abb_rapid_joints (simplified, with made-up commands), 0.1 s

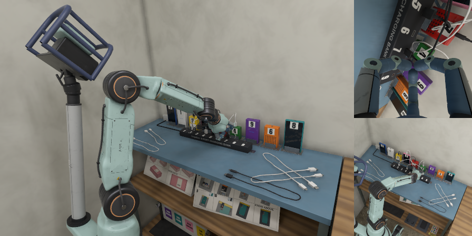R joints 20 -4 114 59 25 -65, 542 -105 87, 72 6 -69, 70 -4 72, 6, tips 0 -12 131, 9 5 131, -10 6 131. Torso joints 69. Base. Camera -294 -567 527, 69 64 -34, 65 -75 -11
MoveAbsJ [20.4,-4.2,114.0,59.5,24.7,-65.4], v10, fine, tool0;
g_MoveTo 6.3;
Set_thumb [0.0,-11.5,131.4];
Set_index [9.5,5.3,131.4];
Set_middle [-9.5,5.6,131.0];
Set_torso [69.4];
Set_base [0.0,0.0,0.0];

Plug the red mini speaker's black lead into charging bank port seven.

MoveAbsJ [24.8,-7.9,114.5,49.7,30.8,-66.4], v400, fine, tool0;
g_MoveTo 15.2;
Set_thumb [0.0,-14.8,132.5];
Set_index [13.4,7.7,132.4];
Set_middle [-13.2,7.7,132.0];
Set_base [0.0,-0.1,0.0];
